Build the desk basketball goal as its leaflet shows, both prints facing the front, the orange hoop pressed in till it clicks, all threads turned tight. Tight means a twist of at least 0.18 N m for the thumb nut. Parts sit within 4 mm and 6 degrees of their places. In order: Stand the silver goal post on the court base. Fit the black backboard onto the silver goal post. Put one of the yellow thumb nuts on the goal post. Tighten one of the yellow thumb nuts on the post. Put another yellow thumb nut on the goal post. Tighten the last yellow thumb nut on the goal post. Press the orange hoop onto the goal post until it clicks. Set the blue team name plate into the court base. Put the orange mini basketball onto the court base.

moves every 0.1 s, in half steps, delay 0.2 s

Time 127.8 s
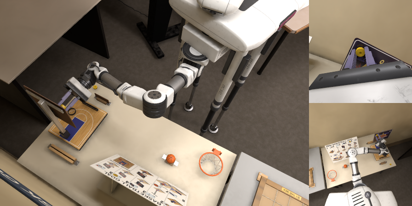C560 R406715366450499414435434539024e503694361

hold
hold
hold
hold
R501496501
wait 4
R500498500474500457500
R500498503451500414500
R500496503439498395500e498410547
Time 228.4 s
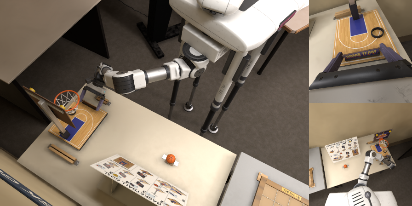C560 R410795414458556428414500550110e471707395

R523478537
R526468543501500499500
R522470539
R515478525501500499500
R509490514
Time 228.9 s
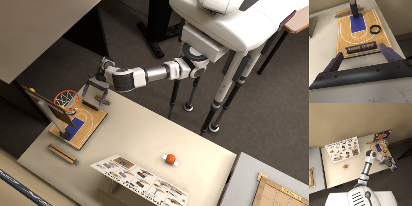C560 R415790422459558429414500550110e470704396

R503496506
hold
R500500500
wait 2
B499500500
B490500500
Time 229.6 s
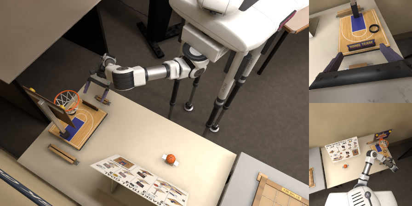C560 R417788424459558430414500550110e470703397

B475499500
B460499500
B453499500
B455499500
B466499500
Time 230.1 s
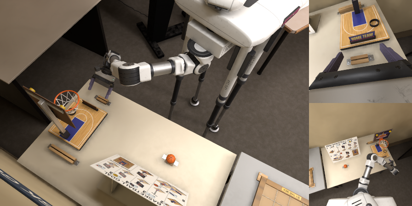C560 R424788432459558430414500550110e476703403

B484500500
hold
hold
hold
hold
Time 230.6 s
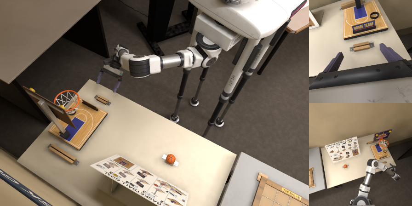C560 R433788441459558430414500550110e487703414

hold
hold
R513500485500496500500
R533498467500490500500
R553496445500486500500
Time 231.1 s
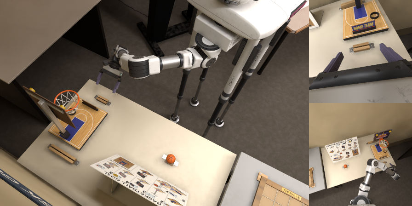C560 R433788440459558430414500550110e486703413

R568496429500480500500
R576496420501478499500
R579496420501478499500
R579494420500476500500e546478444
R579494420500476500500e549478447
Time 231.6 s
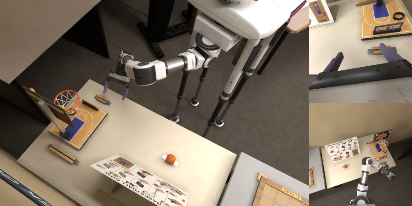C560 R449787424471559425407500537110e493700402

R579496420500476500500e553480445
R580496419501476499494e558482445
R579496420501476499500e562476451
R579496420500478500478e568482446
R580496421500478500500e581506436
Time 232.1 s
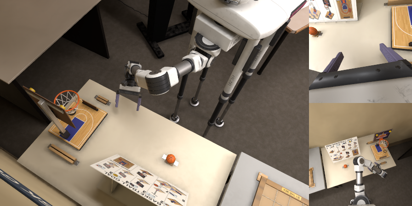C560 R470786403487560421401500516110e507695387

R579494420500476500478e586506438
R579496420500476500500
R579494420500478500500e589490459
R580494421501478499500e599494460
R580496421501476499500e609510458
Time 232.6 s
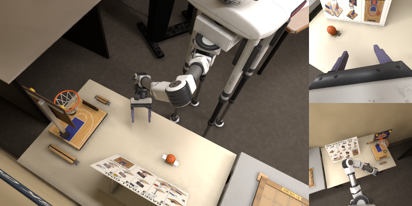C560 R490785382503560420400500496077e527693373

R580496421500476500500e608506468
R579496423500478500497e605506477
R572494430500480500497e598510484
R562496441500482500497e585506491
R548498454500486500500
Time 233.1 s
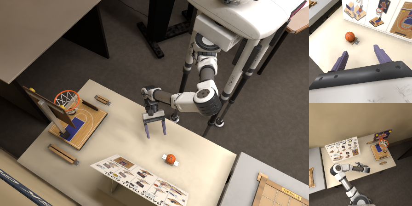C560 R511783362520561423403500475077e555693364

R533498467500490500500
R518498481
R508500491
hold
hold
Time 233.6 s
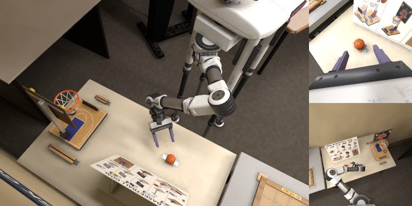C560 R520783353526562426406500466074e570693363

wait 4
R504510493
R511524483
R518540468e517530494
R524552462e535552489
R522552461e536552490
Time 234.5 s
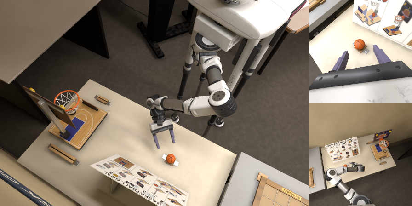C560 R522785351526561426406500466074e571694363

R520544464
R517536464
R514530467
R512524473500498500500
R507518477
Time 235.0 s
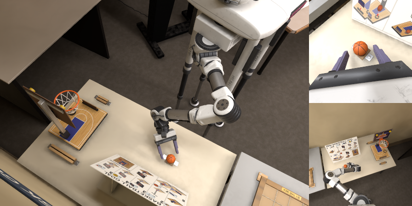C560 R527797341527562426406500466074e577704361

R505512486
hold
hold
R499500501500500500460
R500500500500500500460
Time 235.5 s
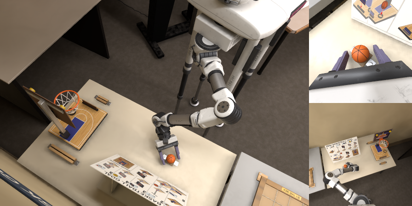C560 R529801336527562426406500466074e579706361

R500500500500500500460
hold
R500500500500500500460
R500500500500500500460
R500500500500500500490
R500500500500500500490
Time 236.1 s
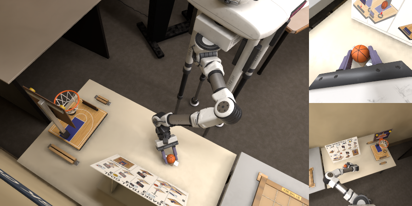C560 R529801336527561426406500466046e579706361

R500500500500500500490
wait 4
R500478500
R496452504500502500500
R478434515500504500500
R455432532500506500500e478456507
R430448547500508500500e448474501
R416468559500512500500
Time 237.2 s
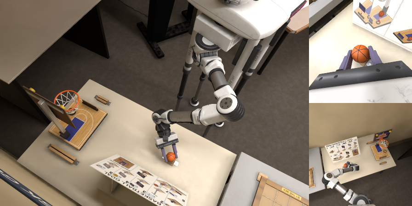C560 R527793338526562426406500467046e580701362

R409480563500512500500
R408480565500512500500
R407480564500512500500
R407480564500512500500
R408480565500514500500
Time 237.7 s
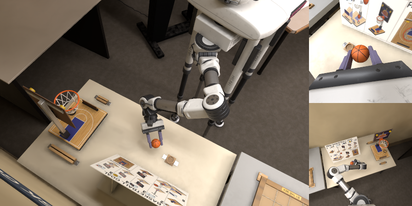C560 R506784352519562423403500476046e562699361

R408478565500514500500
R408476565500512500500e411496527
R408476565500512500500e407470540
R409474563500512500500e410470545
R409470563501512501500e424482542
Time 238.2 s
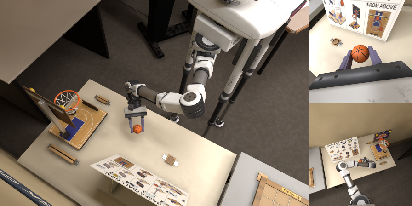C560 R482778369510561422401500487046e539701365

R409470563501514501500
R409470563500514500500
R409470563500512500500
R409470563500512500500
R409472563501514501500
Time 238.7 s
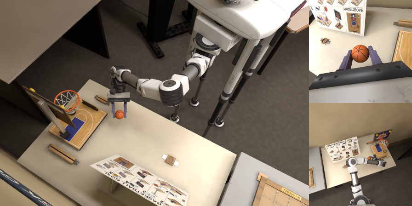C560 R458771386501562421400500499046e518697377

R409476563501514501500
R409486563500514500500
R407498564500514500500
R406518561500514500500
R408532556499514501500
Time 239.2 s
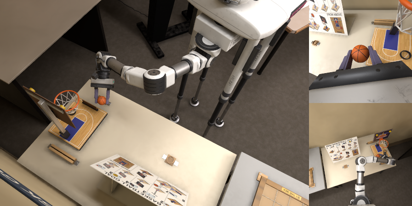C560 R434764402492562422400500510046e502698391

R410544554500516503500
R410548554501516501500
R412552552500514500500
R413550553500514500500
R420548549500514503500
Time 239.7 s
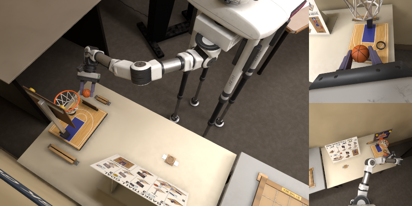C560 R409772417483562423402500522046e487708409

R428542543500514503500
R443532532500512503500
R460524523500508500500
R476514511
R487506505
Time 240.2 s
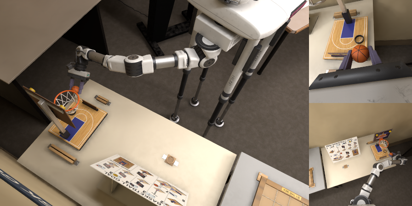C560 R390783430474562426405500533046e479720429

R497502500
hold
hold
R500500500
hold
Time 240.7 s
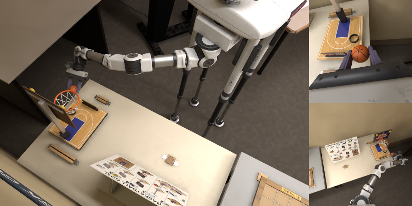C560 R387785431473562426406500534046e478722434

hold
R499504483
R497508462
R496512434
R493516415501502501500
R495516411
R497514424
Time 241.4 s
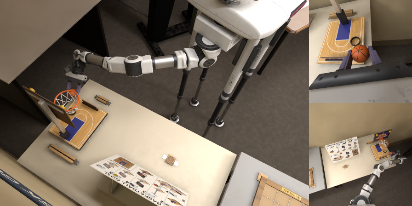C560 R386786424473562426406500534046e479723430

R496514445
R496518463
R496522478
R497524486
R498522493
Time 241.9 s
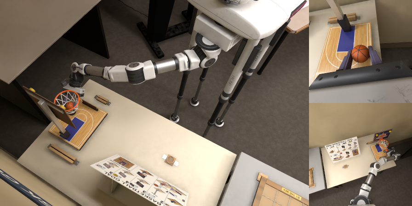C560 R385791407473562426406500535046e481725421

R498520493
R498516496
hold
hold
hold
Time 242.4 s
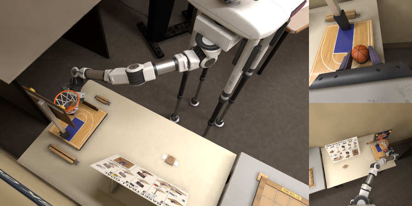C560 R384796404472562426406500535046e481728422

R500500500
R500500500500500500522
hold
hold
hold
hold
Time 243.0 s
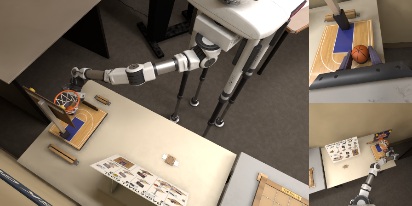C560 R384796404472562426406500535053e481729422

hold
R501498501
R505490513
R510478525
R516460547
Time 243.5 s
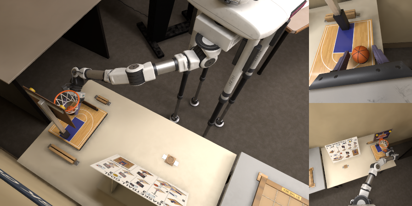C560 R384796404472562426406500535068e481728422

R523446564
R526436572
R526434570
R523440561
R519448553499500499500
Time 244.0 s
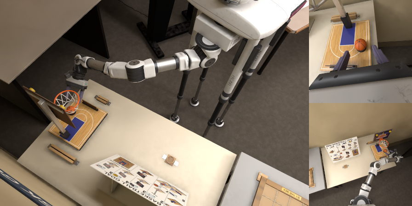C560 R390783419472562427406499535068e482720421

R513460539
R508472527
R506486514
hold
hold
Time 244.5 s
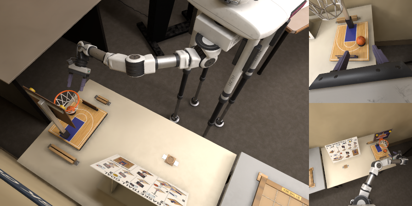C560 R393773429472561426406500535068e481712423

hold
R500500500
hold
hold
hold
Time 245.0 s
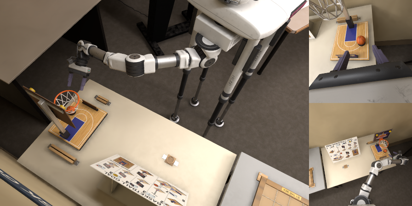C560 R394772430472561426406500535068e481712423

hold
hold
hold
hold
hold
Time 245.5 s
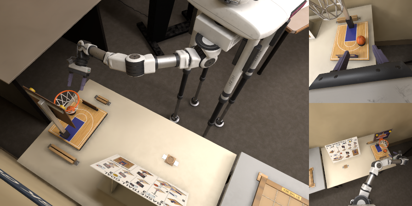C560 R394772430472561426406500535068e481712423

done
